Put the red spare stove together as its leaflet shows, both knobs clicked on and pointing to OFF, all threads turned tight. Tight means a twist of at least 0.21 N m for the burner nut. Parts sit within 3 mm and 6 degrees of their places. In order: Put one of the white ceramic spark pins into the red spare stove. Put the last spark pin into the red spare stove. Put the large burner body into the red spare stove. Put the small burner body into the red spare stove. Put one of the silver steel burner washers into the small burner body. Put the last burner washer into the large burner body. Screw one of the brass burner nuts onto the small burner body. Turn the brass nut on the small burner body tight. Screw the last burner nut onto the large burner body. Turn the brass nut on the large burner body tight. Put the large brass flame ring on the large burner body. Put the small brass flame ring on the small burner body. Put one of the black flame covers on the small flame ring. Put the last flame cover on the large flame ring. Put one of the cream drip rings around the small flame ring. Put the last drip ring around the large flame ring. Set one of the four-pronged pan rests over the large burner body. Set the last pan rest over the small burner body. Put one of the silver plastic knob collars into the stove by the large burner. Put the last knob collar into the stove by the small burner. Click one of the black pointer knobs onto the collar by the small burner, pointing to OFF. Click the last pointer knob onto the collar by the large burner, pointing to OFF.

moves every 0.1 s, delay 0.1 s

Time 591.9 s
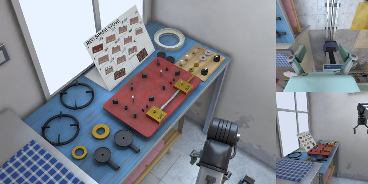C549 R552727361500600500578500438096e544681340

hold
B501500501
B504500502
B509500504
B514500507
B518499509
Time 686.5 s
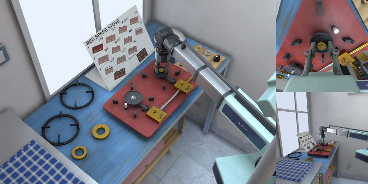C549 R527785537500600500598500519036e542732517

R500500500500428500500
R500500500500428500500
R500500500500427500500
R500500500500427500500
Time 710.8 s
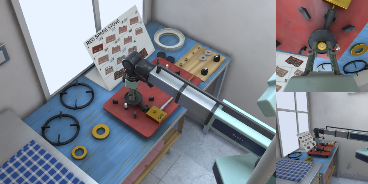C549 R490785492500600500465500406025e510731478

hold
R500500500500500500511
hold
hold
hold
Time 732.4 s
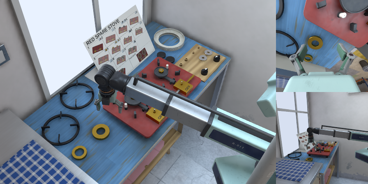C549 R462779463500600500600500491090e486726455

R473531473500463500500
R479539479500471500500
R487540486499481501500
R493534493499490501500
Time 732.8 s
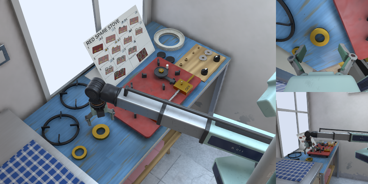C549 R453789454501600500594499533095e476734446

R498521497
R500510499500499500500
hold
R500500500
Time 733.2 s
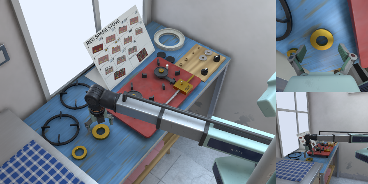C549 R452797453500600500592500538095e475741445

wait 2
R500511500
R499521500
R499528500
R500526500
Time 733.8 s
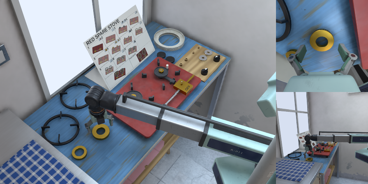C549 R452799453500600500592500538095e475744445

R500517500
hold
hold
hold
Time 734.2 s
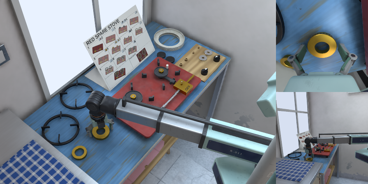C549 R451806453500600500592500538095e475750445

R500500500500500500460
R500500500500500500460
R500500500500500500460
R500500500500500500460
R500500500500500500490
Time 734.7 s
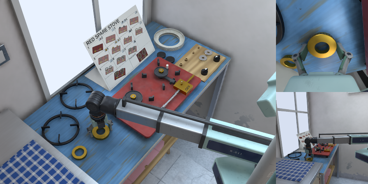C549 R451806453500600500592500538082e475750445

R500500500500500500490
R500500500500500500490
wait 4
R500490500
R500478500
R502461502
R505449505
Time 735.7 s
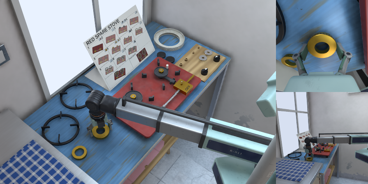C549 R451804453500600500592500538082e475748445

R512443512
R520445520
R529454529
R536466537
